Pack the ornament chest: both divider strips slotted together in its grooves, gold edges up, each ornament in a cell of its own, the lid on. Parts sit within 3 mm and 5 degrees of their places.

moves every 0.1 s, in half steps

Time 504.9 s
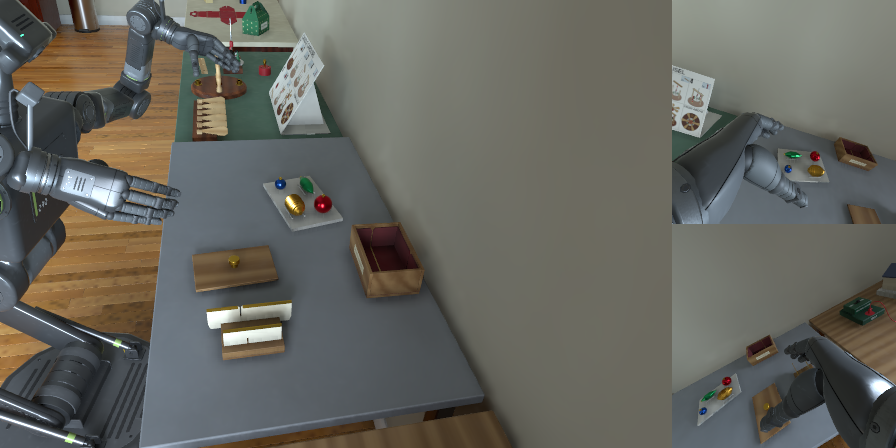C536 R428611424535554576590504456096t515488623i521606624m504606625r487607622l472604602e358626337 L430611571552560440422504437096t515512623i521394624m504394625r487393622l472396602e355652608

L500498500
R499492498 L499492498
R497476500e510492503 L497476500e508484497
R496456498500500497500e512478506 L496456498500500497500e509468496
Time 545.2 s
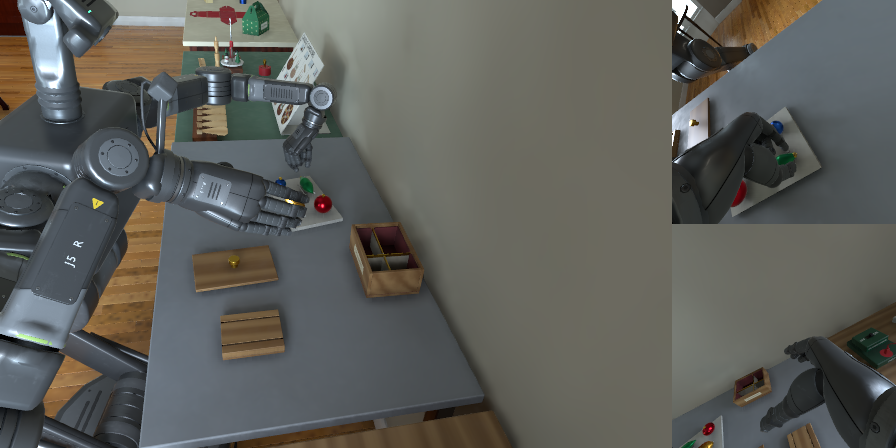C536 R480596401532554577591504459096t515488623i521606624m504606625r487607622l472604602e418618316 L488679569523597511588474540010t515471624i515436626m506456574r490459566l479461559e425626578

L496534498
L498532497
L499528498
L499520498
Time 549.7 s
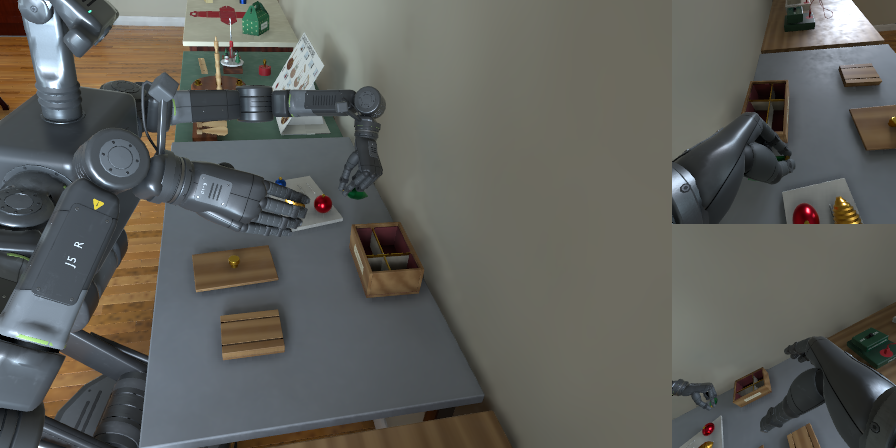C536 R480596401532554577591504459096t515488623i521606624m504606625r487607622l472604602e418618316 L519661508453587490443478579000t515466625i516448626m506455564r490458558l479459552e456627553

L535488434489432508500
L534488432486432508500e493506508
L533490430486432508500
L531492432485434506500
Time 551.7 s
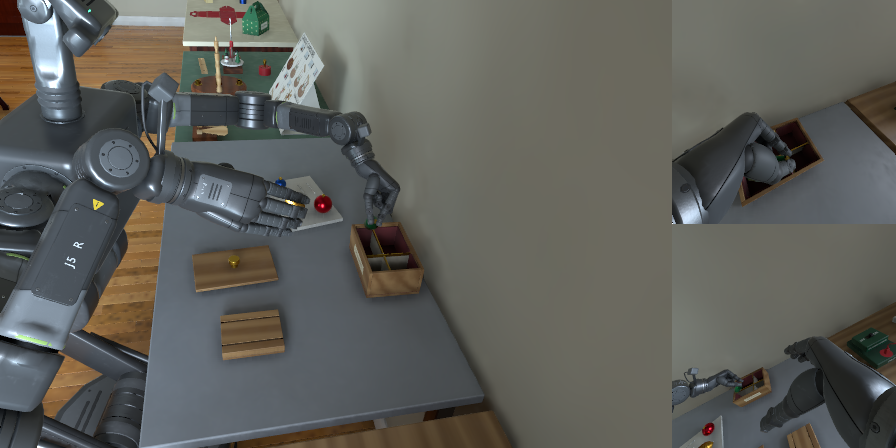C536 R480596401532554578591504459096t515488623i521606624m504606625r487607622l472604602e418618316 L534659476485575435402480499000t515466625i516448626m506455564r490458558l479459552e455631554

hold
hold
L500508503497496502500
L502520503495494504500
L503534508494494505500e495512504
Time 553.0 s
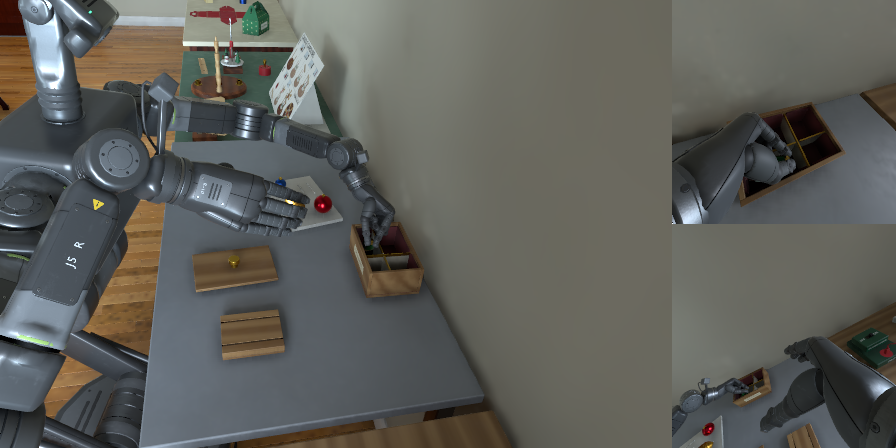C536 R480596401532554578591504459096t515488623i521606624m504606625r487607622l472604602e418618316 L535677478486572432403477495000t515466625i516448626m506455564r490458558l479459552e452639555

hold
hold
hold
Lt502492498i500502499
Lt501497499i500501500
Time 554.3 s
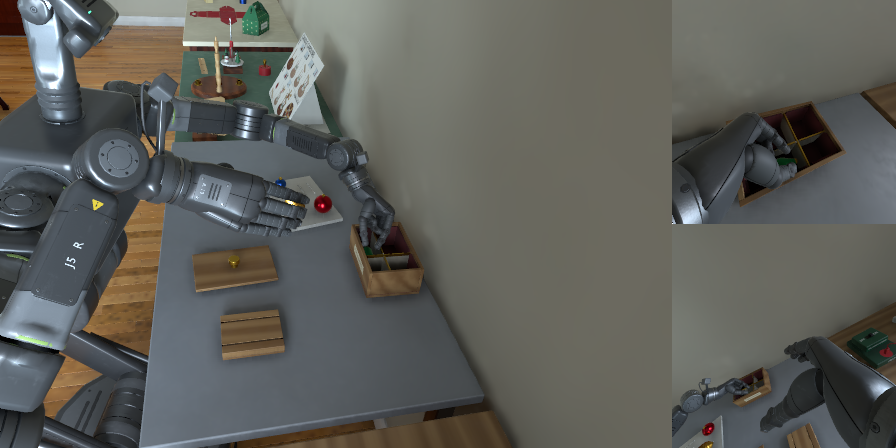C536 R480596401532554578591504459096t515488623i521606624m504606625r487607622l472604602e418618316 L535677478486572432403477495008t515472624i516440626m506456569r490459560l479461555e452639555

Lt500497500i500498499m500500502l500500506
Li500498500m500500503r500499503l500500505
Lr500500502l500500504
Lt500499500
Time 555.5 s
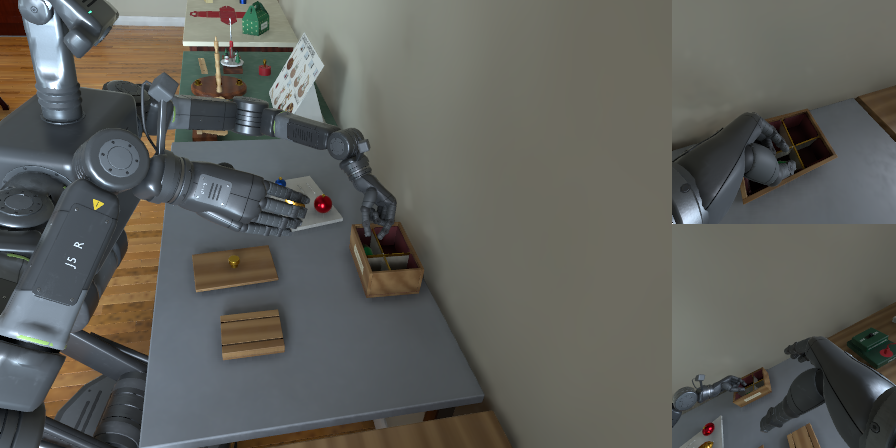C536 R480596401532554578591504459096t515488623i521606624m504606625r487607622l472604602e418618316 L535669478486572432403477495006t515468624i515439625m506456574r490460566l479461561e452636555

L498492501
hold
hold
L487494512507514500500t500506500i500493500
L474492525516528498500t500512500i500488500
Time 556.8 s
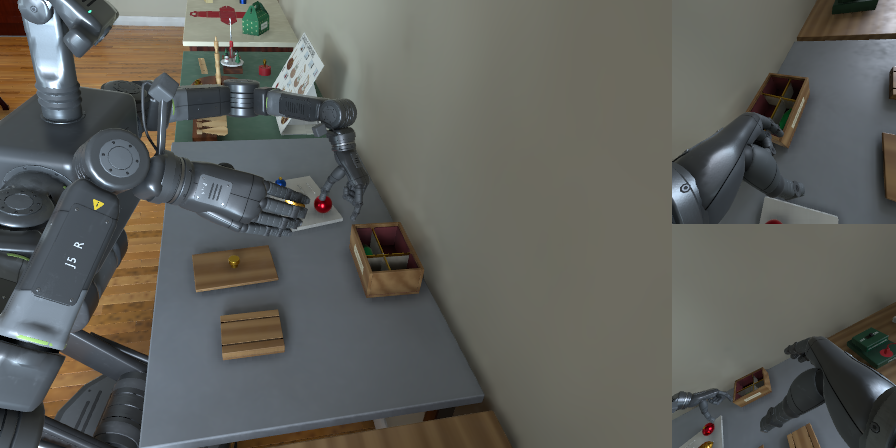C536 R480596401532554578591504459096t515488623i521606624m504606625r487607622l472604602e418618316 L514667500468594487419480555054t515500625i515406625m506456574r490460566l478461560e446628564

L433502555528562477500
L433504555524560475500
L433508555521560472500
L432510556518560471500e426486548
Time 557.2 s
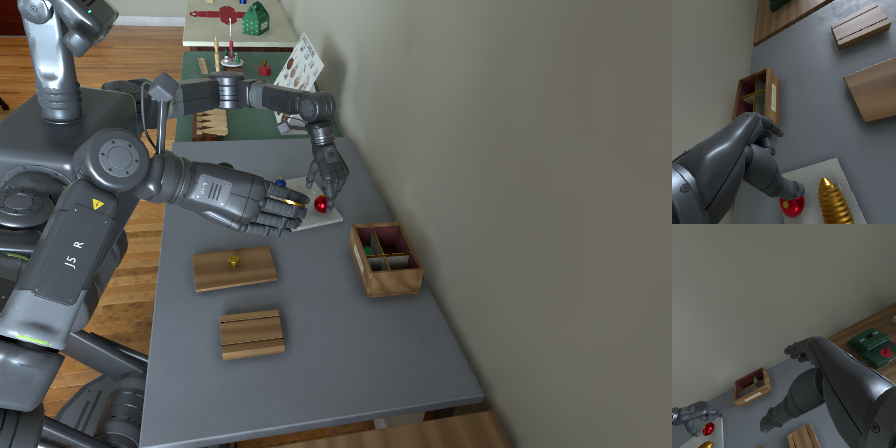C536 R480596401532554578591504459096t515488623i521606624m504606625r487607622l472604602e418618316 L502668511486598513444481580054t515501625i515406625m506456574r490460566l478461560e436626572

L433512557516562468500e416482548
L433516557513560468500
L438520554510554470500
L446520548508548474500
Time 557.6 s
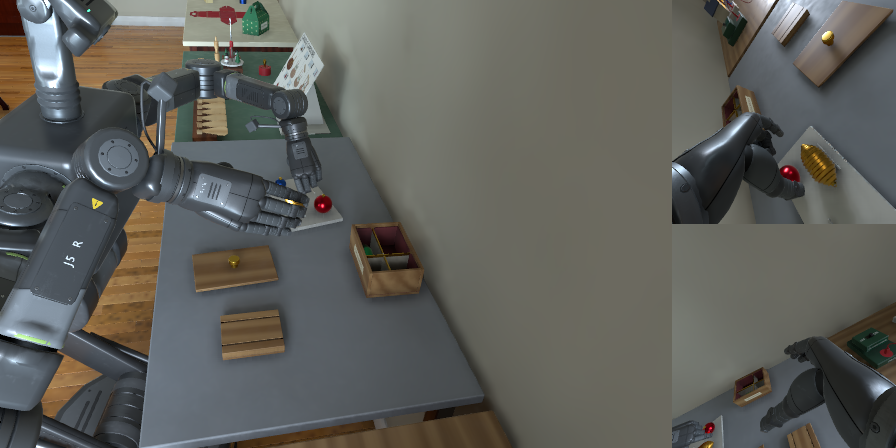C536 R480596401532554578591504459096t515488623i521606624m504606625r487607622l472604602e418618316 L489672524518596523478481596054t515501625i515406625m506456574r490460566l478461560e419623582

L460518537506538481500
L474516525503526488500
L487510512502514493500
L495506504
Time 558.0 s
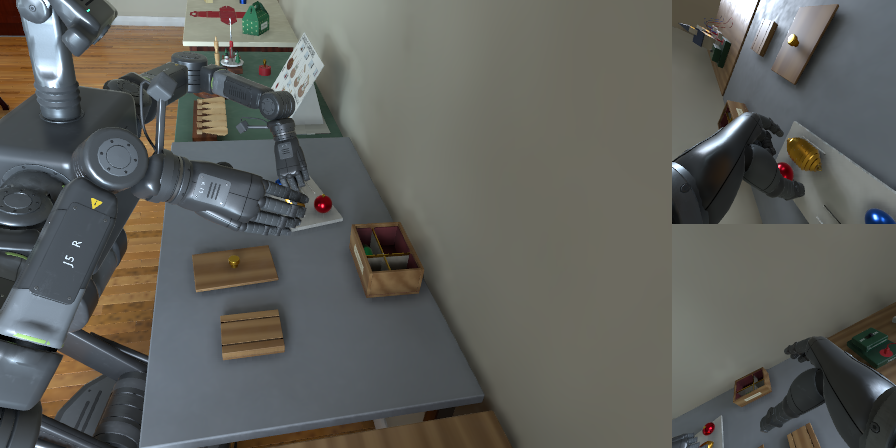C536 R480596401532554577591504459096t515488623i521606624m504606625r487607622l472604602e418618316 L484674529529593521492480598054t515501625i515406625m506456574r490460566l478461560e408620585

hold
L500500500
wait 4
L503500498
hold
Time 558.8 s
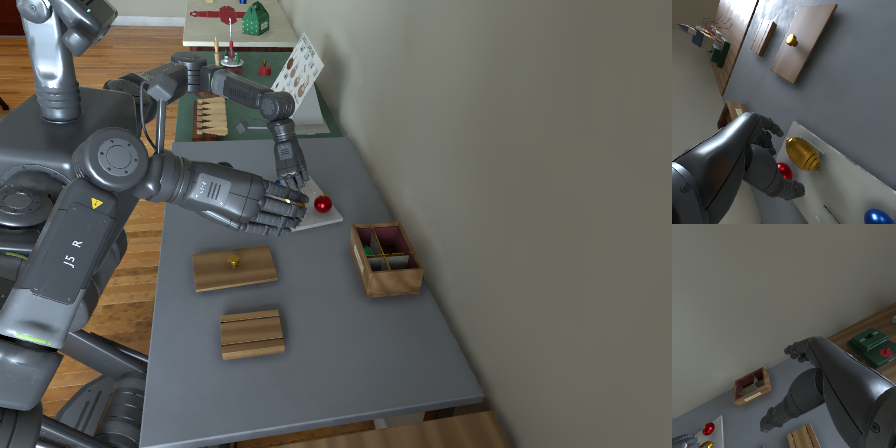C536 R480596401532554577591504459096t515488623i521606624m504606625r487607622l472604602e418618316 L485675529529593521492480598054t515501625i515406625m506456574r490460566l478461560e408620585

hold
L500498500
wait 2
L499510498
L499522498
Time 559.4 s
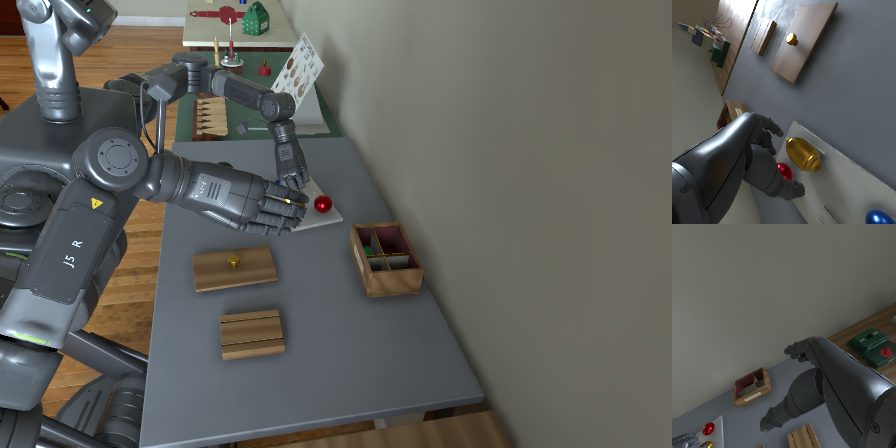C536 R480596401532554577591504459096t515488623i521606624m504606625r487607622l472604602e418618316 L485676528529593521492480598054t515501625i515406625m506456574r490460566l478461560e409620585

L496534498
L497536500499500498500
L499532498
L499528498
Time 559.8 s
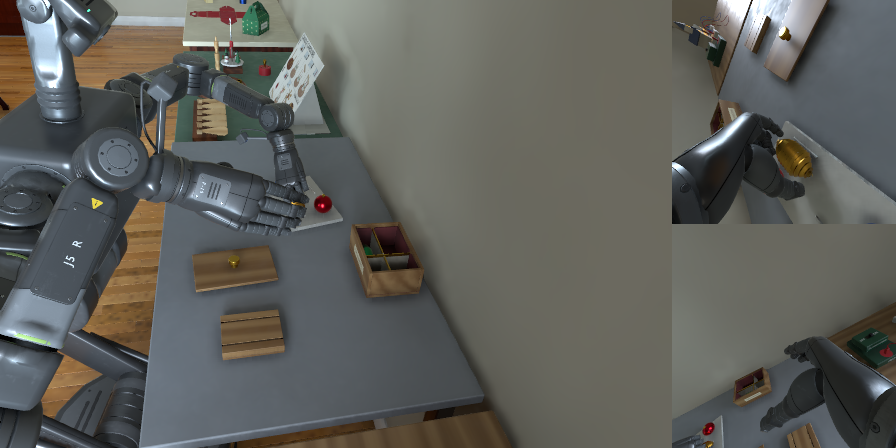C536 R480596401532554577591504459096t515488623i521606624m504606625r487607622l472604602e418618316 L484682528529593521492481598054t515501625i515406625m506456574r490460566l478461560e408621585

L499520498
L500514500
L500506500
L500502500
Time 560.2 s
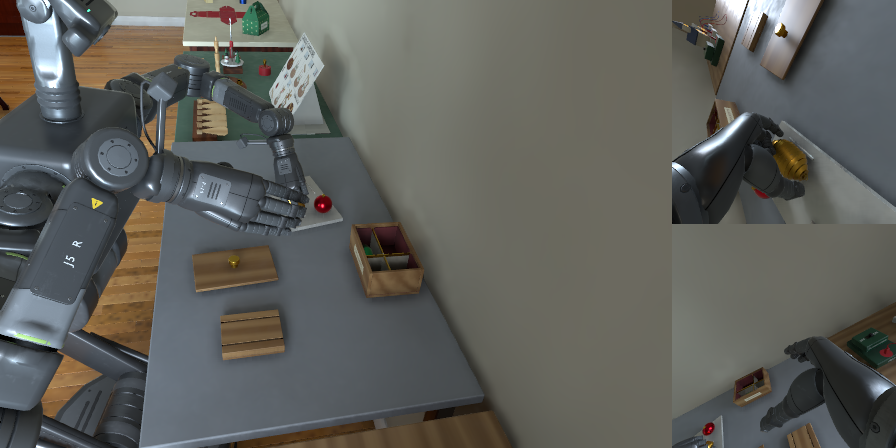C536 R480596401532554577591504459096t515488623i521606624m504606625r487607622l472604602e418618316 L484685528530593521492481598054t515501625i515406625m506456574r490460566l478461560e409622584

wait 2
Lt500496500i500506500
hold
Lt500496500i500506500
Lt500496500i500506500
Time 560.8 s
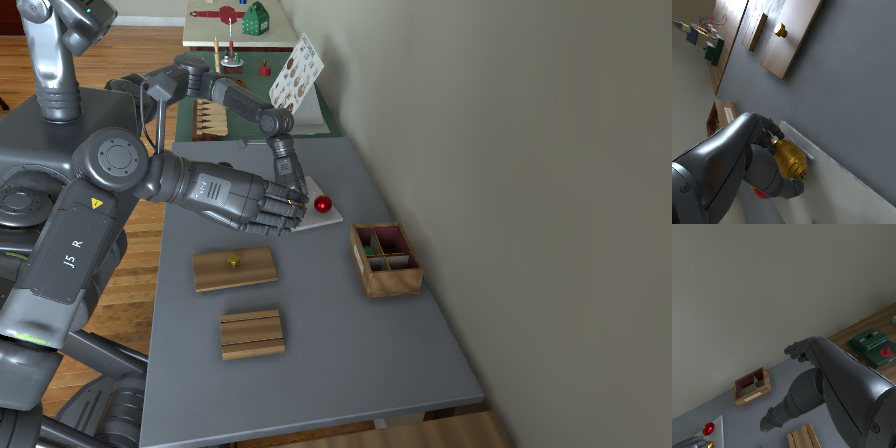C536 R480596401532554577591504459096t515488623i521606624m504606625r487607622l472604602e418618316 L484685528530593521492481598048t515497625i515412625m506456574r490460566l478461560e409622584

Lt500496500i500502500
Li500505500m500500499l501500499
Lt500492500i500509500m500500497r500500498l501500497
Lt500490500i500512500r500500497
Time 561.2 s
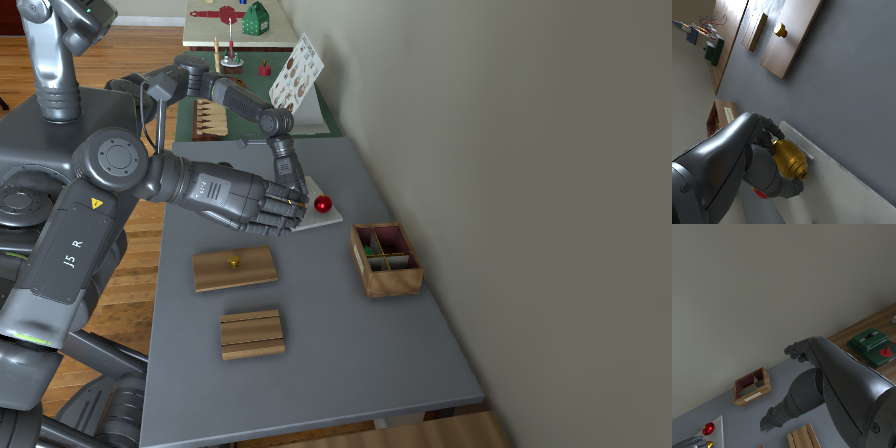C536 R480596401532554577591504459096t515488623i521606624m504606625r487607622l472604602e418618316 L484685528530593521492481598046t515496624i515414625m506456573r490460565l479461559e409622584

Li501510500m500500497r500500497l501500497
Lt500488500i501511500m500500497r500500497l501500497
Li501511500m500500497r500500497
Lm500500497r500500497l500500498
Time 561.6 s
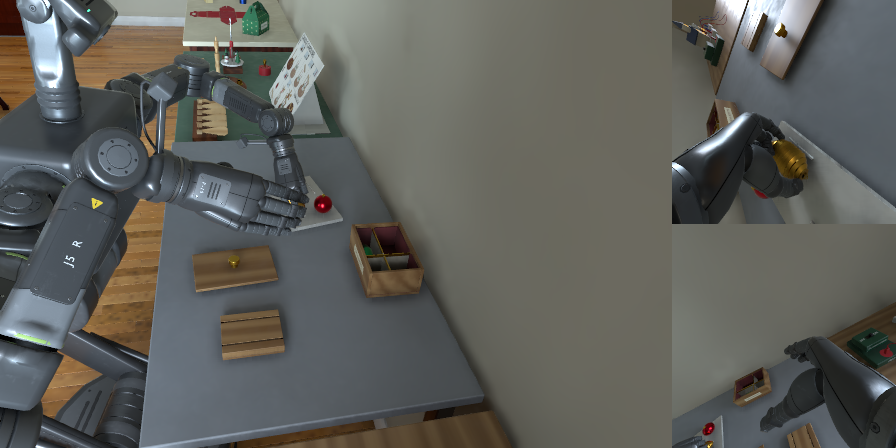C536 R480596401532554577591504459096t515488623i521606624m504606625r487607622l472604602e418618316 L484685528530593521492481598045t515495624i515415625m506456569r490460561l479461555e409622584

Lm500500497r500500497l500500498
L500496500
L500486500m500500497r500499498l500499498
L502472499
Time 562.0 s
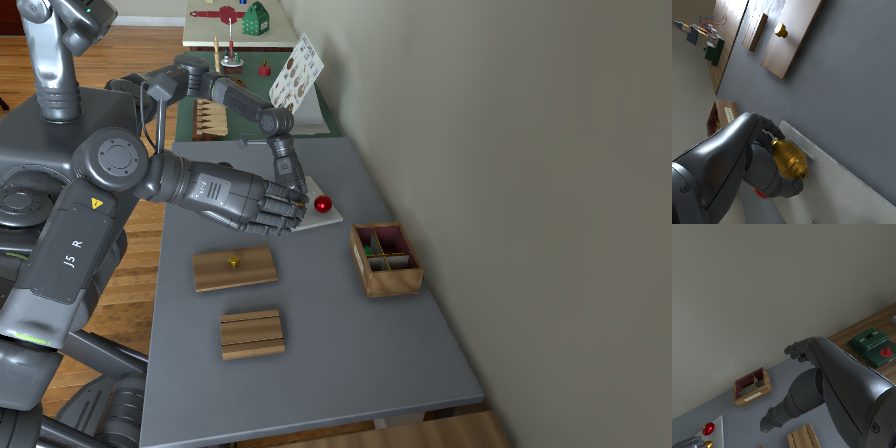C536 R480596401532554577591504459096t515488623i521606624m504606625r487607622l472604602e418618316 L484685528530593521492481598045t515495624i515415625m506456566r490460558l479460553e409622584

L505460496498494501500m500500497r500499498l500499498
L511456492500486503500
L522456483496472505500
L535462476495458506500m500499499r499498499l500499499
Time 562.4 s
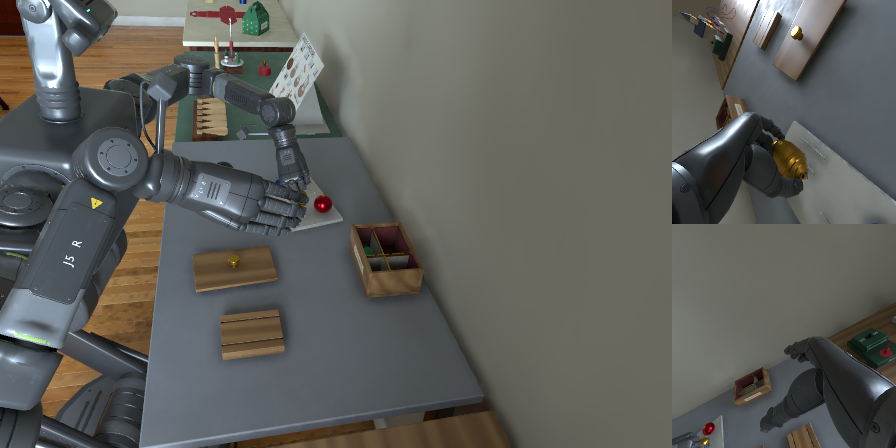C536 R480596401532554577591504459096t515488623i521606624m504606625r487607622l472604602e418618316 L486678527527594522486481597045t515495624i515415625m506456563r491459557l479459551e410622584

L547470470493446508500
L554476465492436509500e560514480
L557478463490432507500e565510477
L557478463489430506500
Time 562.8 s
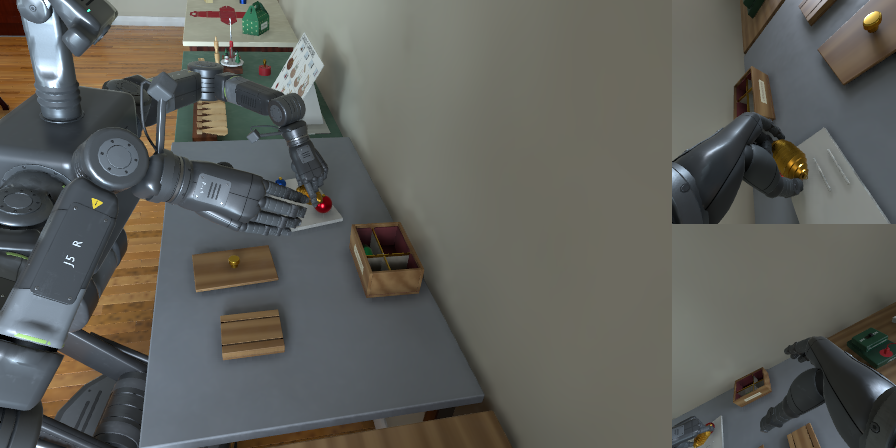C536 R480596401532554577591504459096t515488623i521606624m504606625r487607622l472604602e418618316 L494673521513596525453484587045t515495624i515415625m506455562r490457556l478458551e421624580

L555480464489430506500
L555482464488430504500
L554482465487430502500
L554484465487430500500
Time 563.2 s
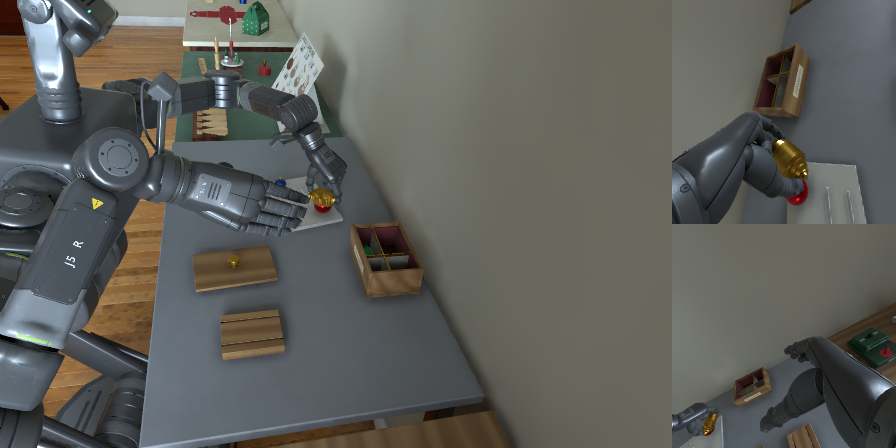C536 R480596401532554577591504459096t515488623i521606624m504606625r487607622l472604602e418618316 L506669513497598519416488552045t515495624i515415625m506455562r490457556l478458551e434627574

L554484465487430500500
L554486465487432500500
L552488466488432497500
L550490467488430494500e556504448
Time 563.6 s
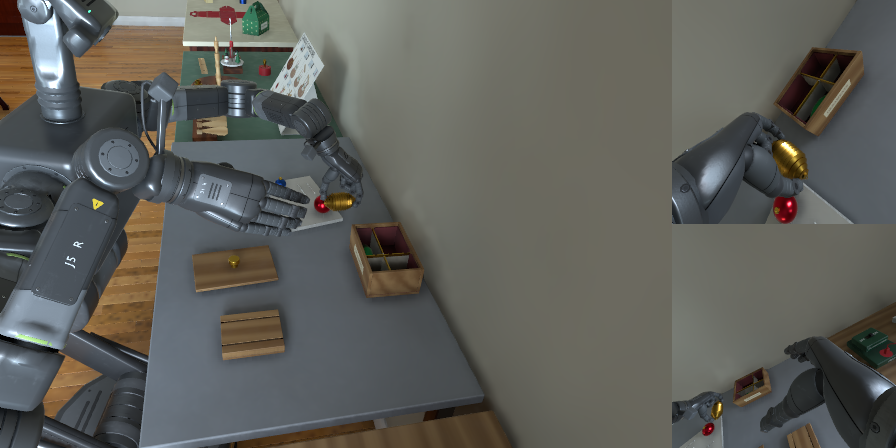C536 R480596401532554577591504459096t515488623i521606624m504606625r487607622l472604602e418618316 L515667507491599509402490516045t515495624i515415625m506455562r490457556l478458551e446629565

L550490467490430493500e557502443
L550492467490430493500e556504438
L549496466491432492500e556508428
L551496465492430489500e554506425
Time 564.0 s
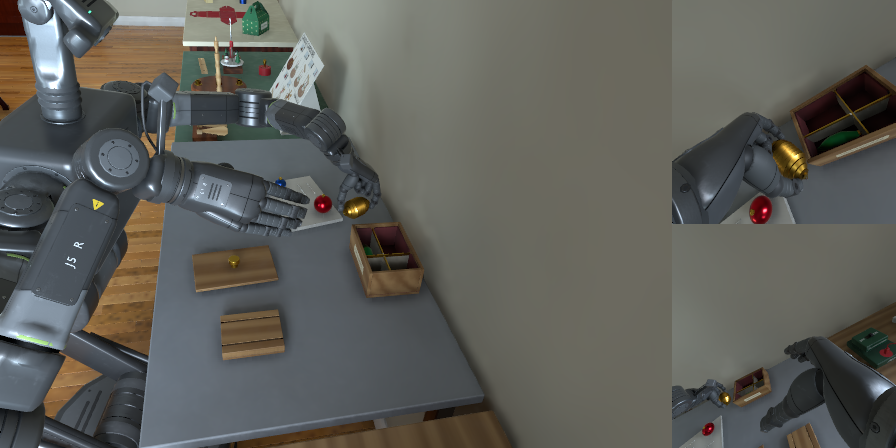C536 R480596401532554577591504459096t515488623i521606624m504606625r487607622l472604602e418618316 L525665500494600498405493470045t515495624i515415625m506455562r490457556l478458551e456630552

L548496464492430489500
L546498465493430488500
L548498464496430488500
L548498464498432487500
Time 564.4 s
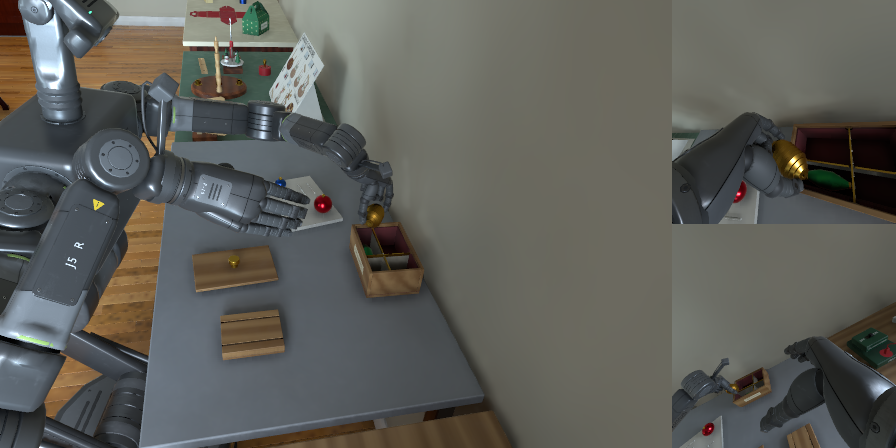C536 R480596401532554577591504459096t515488623i521606624m504606625r487607622l472604602e419618316 L535665492504600492429497430045t515495624i515415625m506455562r490457556l478458551e466631536

L545500466498436487500
L538504471498444487500
L527506480498458491500
L518506487498470494500
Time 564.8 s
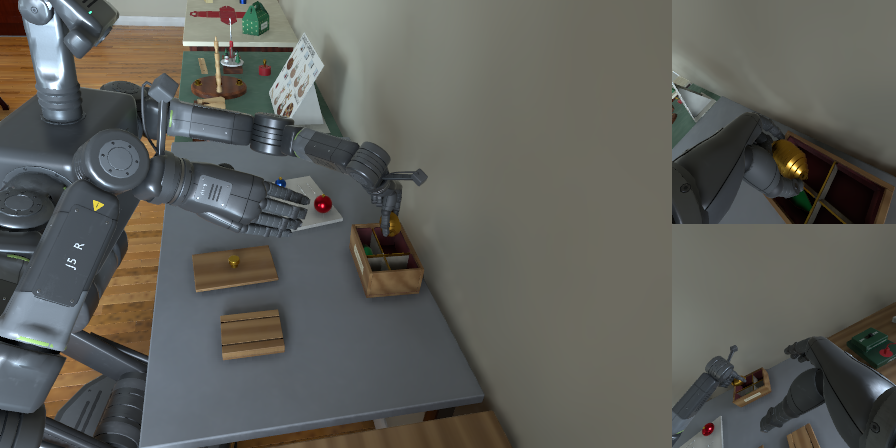C536 R480597400532554578591504459096t515488623i521606624m504606625r487607622l472604602e418618316 L545666485515599494465500406045t515495624i515415625m506455562r490457556l478458551e471630517

L509504496
L504502499500494497500
hold
hold
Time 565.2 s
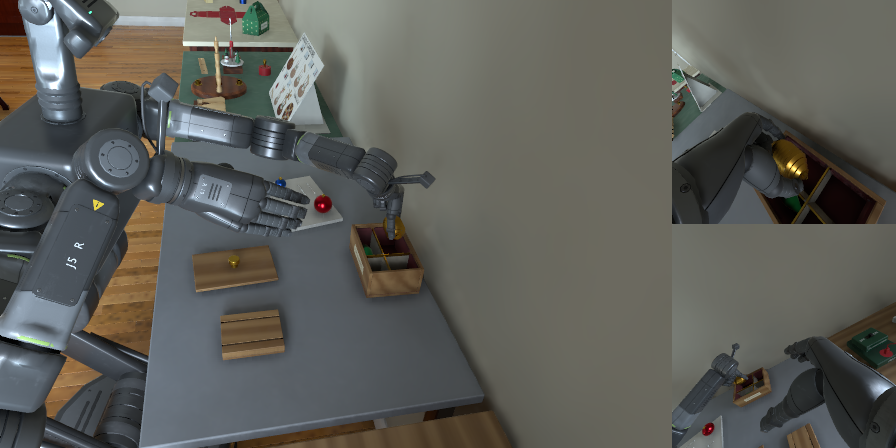C536 R480596401532554578591504459096t515488623i521606624m504606625r487607622l472604602e419618316 L547667484517598495472500404045t515495624i515415625m506455562r490457556l478458551e472630513

Lt499489500
hold
hold
hold
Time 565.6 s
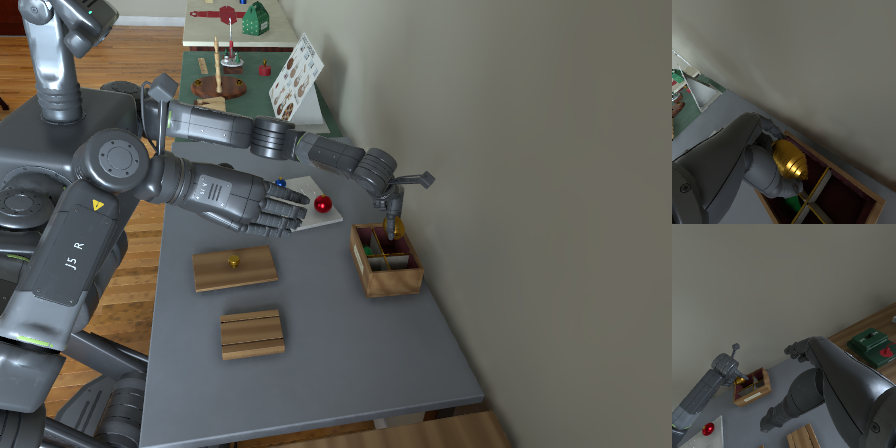C536 R480596401532554578591504459096t515488623i521606624m504606625r487607622l472604602e419618316 L547667484517598496472501404045t515495624i515415625m506455562r490457556l478458551e472630513

L497498502
L495498504
hold
hold
hold
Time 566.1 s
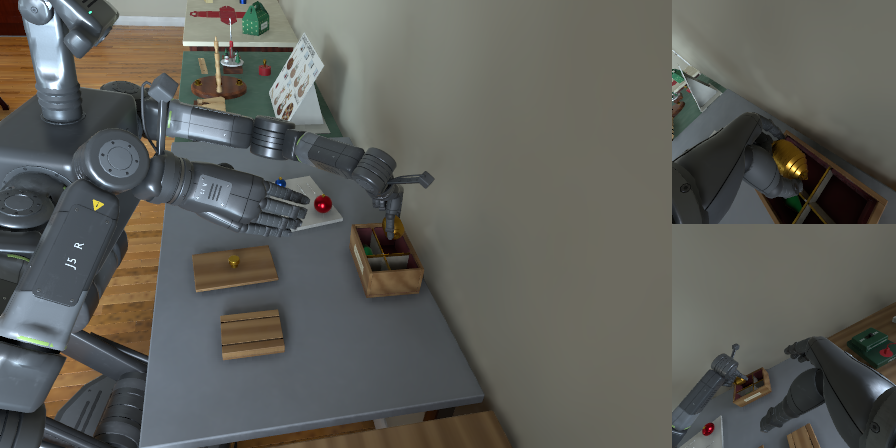C536 R480596401532554578591504459096t515488623i521606624m504606625r487607622l472604602e419618316 L546667485517598496472500404045t515495624i515415625m506455562r490457556l478458551e472630514

L498508504498498501500e500496497
L498518504498496501500
L500532503500494500500
L500544503
